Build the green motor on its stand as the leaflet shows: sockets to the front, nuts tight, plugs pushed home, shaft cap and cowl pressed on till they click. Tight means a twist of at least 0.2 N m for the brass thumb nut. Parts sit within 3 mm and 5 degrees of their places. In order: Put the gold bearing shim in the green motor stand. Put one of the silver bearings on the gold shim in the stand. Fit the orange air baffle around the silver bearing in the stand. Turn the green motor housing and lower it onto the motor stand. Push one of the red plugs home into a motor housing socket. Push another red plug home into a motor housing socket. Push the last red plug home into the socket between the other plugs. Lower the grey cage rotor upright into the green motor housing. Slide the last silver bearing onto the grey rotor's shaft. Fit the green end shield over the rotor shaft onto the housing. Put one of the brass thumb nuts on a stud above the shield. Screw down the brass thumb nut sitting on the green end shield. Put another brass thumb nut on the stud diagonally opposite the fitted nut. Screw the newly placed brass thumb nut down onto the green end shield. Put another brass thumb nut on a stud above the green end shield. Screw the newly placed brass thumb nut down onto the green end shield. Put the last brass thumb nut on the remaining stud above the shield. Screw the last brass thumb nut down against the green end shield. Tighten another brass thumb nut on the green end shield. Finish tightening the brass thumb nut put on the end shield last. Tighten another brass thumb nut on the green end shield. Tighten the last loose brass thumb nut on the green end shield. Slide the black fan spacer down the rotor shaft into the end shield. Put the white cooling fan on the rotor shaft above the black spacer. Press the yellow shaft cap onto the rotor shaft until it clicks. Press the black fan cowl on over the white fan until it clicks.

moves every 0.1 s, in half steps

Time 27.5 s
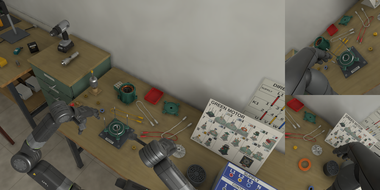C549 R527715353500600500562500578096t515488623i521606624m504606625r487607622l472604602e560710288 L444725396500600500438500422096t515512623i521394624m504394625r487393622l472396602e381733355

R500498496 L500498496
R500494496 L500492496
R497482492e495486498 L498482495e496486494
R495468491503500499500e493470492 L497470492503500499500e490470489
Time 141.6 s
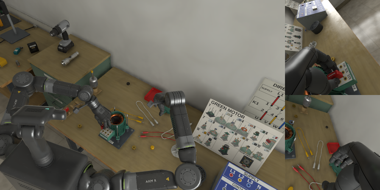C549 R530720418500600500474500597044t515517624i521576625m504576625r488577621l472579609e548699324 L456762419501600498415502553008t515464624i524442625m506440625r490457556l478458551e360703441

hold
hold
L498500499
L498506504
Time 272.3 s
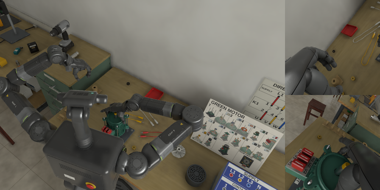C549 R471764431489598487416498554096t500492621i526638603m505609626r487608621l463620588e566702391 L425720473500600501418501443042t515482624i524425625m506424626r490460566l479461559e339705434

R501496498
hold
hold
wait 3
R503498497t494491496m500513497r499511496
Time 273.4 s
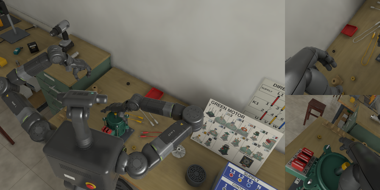C549 R472764431489598487416498554096t494481616i526638603m506631618r483629611l463620588e567702391 L425720473500600501418500443042t515482624i524425625m506424626r490460566l479461559e339705434

Rm499503499r501503498
Rr501498502
Rm500498501
hold
hold
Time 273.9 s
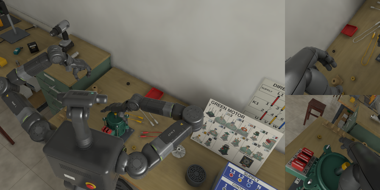C549 R472764431489598487416498554096t493479616i526638603m505634617r484631610l463620588e566702391 L425720473500600501418500443042t515482624i524425625m506424626r490460566l479461559e339705434

R501482498
R501462498
R501442498
R502434496
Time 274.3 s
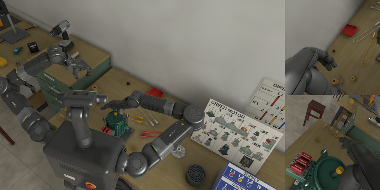C549 R471755431489598487416498554096t493479615i526638603m505634617r484631610l463620588e567700390 L425720473500600501418500443042t515482624i524425625m506424626r490460566l479461559e339705434

R501434498
R501446498e497474492
R501468498
hold
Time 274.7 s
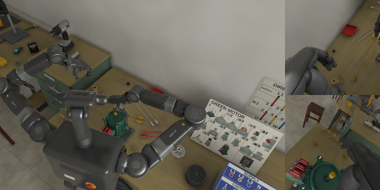C549 R471746431489598487416498554096t493479615i526638603m505634617r484631610l463620588e566695388 L425720473500600501418500443042t515482624i524425625m506424626r490460566l479461559e339705434

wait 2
R502498496
B500501499
B497508492
B491520480
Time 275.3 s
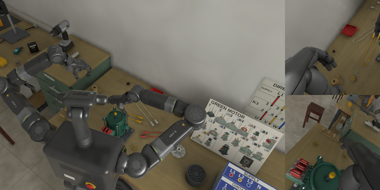C549 R472746431488598487416498555096t493479615i526638603m505634617r484631610l463620588e565695387 L425720474500600501418500443042t515482624i524425625m506424626r490460566l479461559e338705435

B485534466
B481546455
B479553449
B479554448
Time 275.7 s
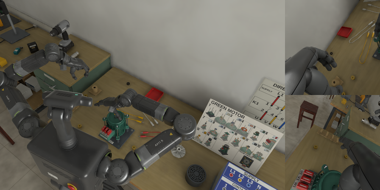C549 R461746426487599488424498565096t493478615i526638603m505634617r484631610l463620588e549694373 L420719474500600501411501454042t515482624i524425625m506424626r490460566l479461559e329705447

B480551450
B483544456
B487532468
B493518482
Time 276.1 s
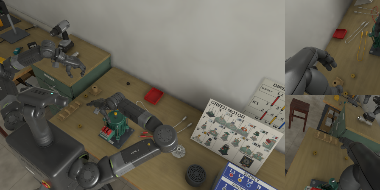C549 R449746425486599490433498574096t493478615i526638603m505634617r484631610l463620588e531695358 L415720477501600500406501466042t515482624i524425625m506424626r490460566l479461559e323705462

hold
hold
hold
hold
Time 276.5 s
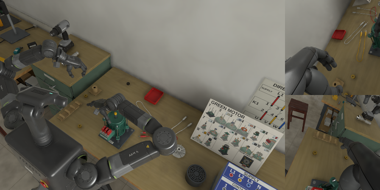C549 R451747424485598490433497575096t493478615i526638603m505634617r484631610l463620588e530695357 L417720477500600501406500467042t515482624i524425625m506424626r490460566l479461559e323704463

hold
hold
hold
hold
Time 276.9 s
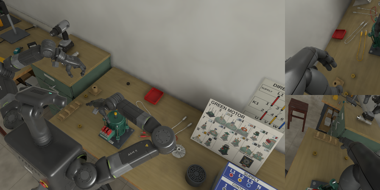C549 R449746425486598490433498574096t493478615i526638603m505634617r484631610l463620588e530695358 L415720478500600500406501466042t515482624i524425625m506424626r490460566l479461559e322705463

hold
R501488498
R499480497
R499484497
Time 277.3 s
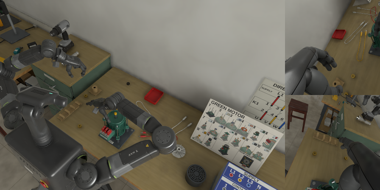C549 R449745425486598490433498574096t493478615i526638603m505634617r484631610l463620588e530694358 L416720478500600500406500467042t515482624i524425625m506424626r490460566l479461559e323705463

L499498497
R501496498
hold
Rl501500501
Rt502501501i498496504m499491504r500498501
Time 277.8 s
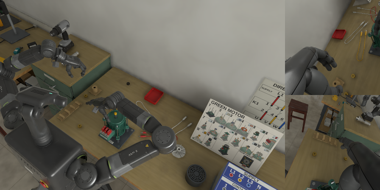C549 R449744425486598490433498575096t493478615i526638603m505634617r484631610l463621588e530694358 L415720478500600500406500466042t515482624i524425625m506424626r490460566l479461559e322705463

Rt509503504i495486512m499463508r500479509l501493506
Rt516507506i492475517m500421486r503431503l506462517
Rt517509507i492472516m502423458r505416472l513428500
Rt513507505m503453455r505436450l514429468
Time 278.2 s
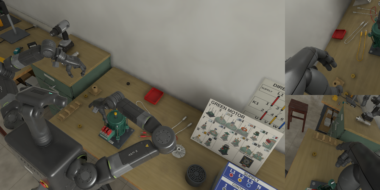C549 R449744425486598490433498575087t508484621i518615620m504557606r487564612l470580605e530694358 L415720478500600500406500466042t515482624i524425625m506424626r490460566l479461559e322705463

Rm502487473l509459456
Rr501496482
Rm500499494
Rr500501495l500500497
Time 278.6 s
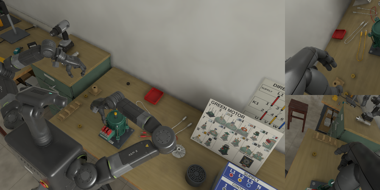C549 R449744425486598490433498575072t515488623i515606623m506544578r490540571l478539561e530694358 L415720478500600500406500466042t515482624i524425625m506424626r490460566l479461559e322705463

hold
Rm500500499
hold
hold
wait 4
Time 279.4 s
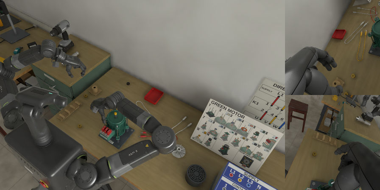C549 R449744425486598490433498575071t515488623i515606623m506543574r490540566l478539560e530694358 L415720478500600500406500467042t515482624i524425625m506424626r490460566l479461559e322705463

R502470495501504498500t500507501i499490502
R509442491501510498500t500513501i499485502
R527428475503514497500t500515501i500483501
R548438458503516497500t500513500i500487500e511476426
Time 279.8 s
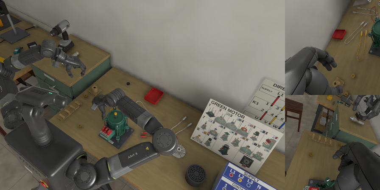C549 R453733422487599493439498579049t515502624i515589625m506543574r490540566l478539560e530690353 L415720478500600500406501467042t515482624i524425625m506424626r490460566l479461559e322705463

R566474442502518496500t500513500i500488500e521496406
R575516437502518496500t500514500i500487500e524522399
R575550437502518496500t500513500i500489500e521540400
R571562440500516496500t500506500i500495500
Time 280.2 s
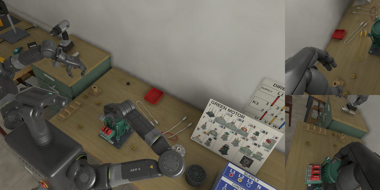C549 R468738410488599496450498587026t515518624i515575625m506543574r490540566l478539560e535693332 L416720477500600500406500467042t515482624i524425625m506424626r490460566l479461559e322705463

R568564443501516494500t501520496i502481496m500500497r500500497l501500498
R567566445501518494500t501500500i500498500m500501500r500500499l501500500
R567566445501518494500t500503500i500495500m500500501
R567566445501516494500t499493502i499508502r500500501l500500501
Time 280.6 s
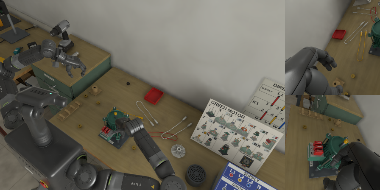C549 R482752398492600498461499592018t515523624i515569625m506543574r490540565l479539559e535705312 L416720477500600500406501466042t515482624i524425625m506424626r490460566l479461559e322705463

R566568446500516496500r500500501
R565572453500518496500
R561578466501518494500t500499500
R557584482501518494500
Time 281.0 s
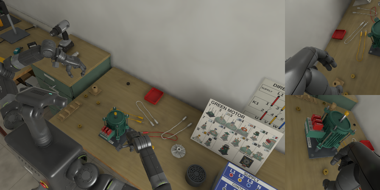C549 R496768390495600499473499596022t515521625i515573626m506543574r490540566l479539560e530715294 L416720477500600501406501466042t515482624i524425625m506424626r490460566l479461559e322705463

R547590508501518494500
R534590535500518496500
R518582561500516496500e535496582
R504570574501516494500
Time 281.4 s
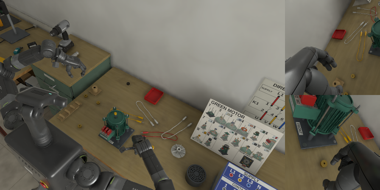C549 R502786398498600499485500599022t515521625i515573626m506543574r490540566l479539560e533717301 L416720477500600501406500466042t515482624i524425625m506424626r490460566l479461559e322705463

R495552570502514495500
R490536557502512496500
R491516533
hold
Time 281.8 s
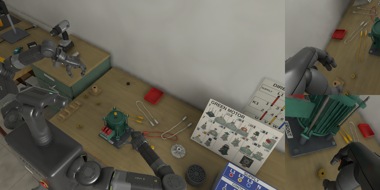C549 R501793408500600500492500600022t515521625i515573626m506543574r490540566l479539560e537719317 L416720478500600501406500466042t515482624i524425625m506424626r490460566l479461559e322705463

R500498500
hold
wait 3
R499498502
hold
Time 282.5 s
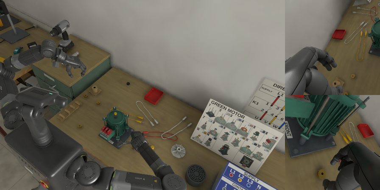C549 R501793408500600500492500600022t515521625i515573626m506543574r490540566l479539560e537719317 L416720477500600501406500467042t515482624i524425625m506424626r490460566l479461559e322705463

hold
hold
R498522499
R497546501
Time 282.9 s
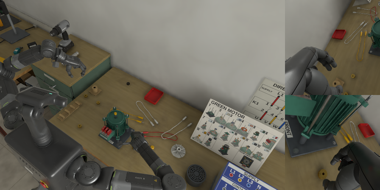C549 R501796408500600500492500600022t515521625i515573626m506543574r490540566l479539560e538719318 L416720477500600501406500466042t515482624i524425625m506424626r490460566l479461559e322705463

R500554500
R500546500
R500528500
hold
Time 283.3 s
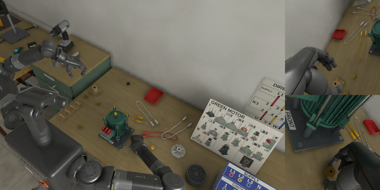C549 R501804408500600500492500600022t515520625i515572625m506543574r490540566l479539560e538724321 L416720478500600501406500466042t515482624i524425625m506424626r490460566l479461559e322705463

hold
Rt500504500i500497500
Rt500506500i500495500
hold
Rt500505500i500494500
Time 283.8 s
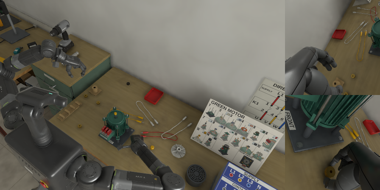C549 R501804408500600500492500600016t515525625i515569626m506543574r490540566l479539560e538724321 L416720478500600501406500466042t515482624i524425625m506424626r490460566l479461559e322705463

Rt500505500i500494500
Rt500505500i500494500
Rt500505500i500494500
Rt500503499i500495499
